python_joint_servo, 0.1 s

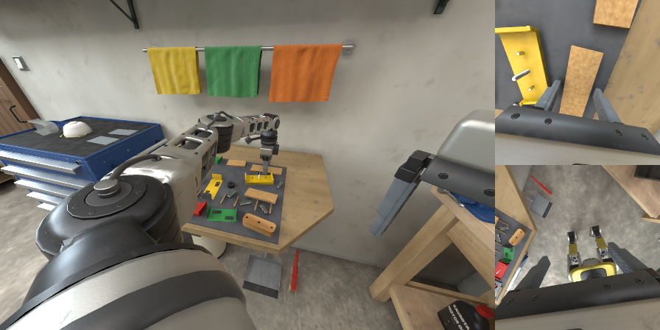R joints 120 10 -79 104 -57 98 -81, 278 29 282, 0 0 -100, 0 -100 0, 110. L joints 86 53 -98 38 97 -81 115, 512 545 22, 0 1 -100, 76 65 0, 62. Torso joints 418. Base. Head 56 32. Camera 90 74 432, 47 70 -54, 83 -56 0
right.servo_j([2.089, 0.174, -1.374, 1.810, -1.002, 1.703, -1.414])
right.gripper.move(0.110)
left.servo_j([1.494, 0.928, -1.712, 0.664, 1.698, -1.409, 2.012])
left.gripper.move(0.062)
torso.move(0.418)
base.move(0.000, 0.000, 0.000)
head.move(0.977, 0.566)

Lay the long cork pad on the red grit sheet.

left.servo_j([1.484, 0.926, -1.709, 0.660, 1.699, -1.400, 2.009])
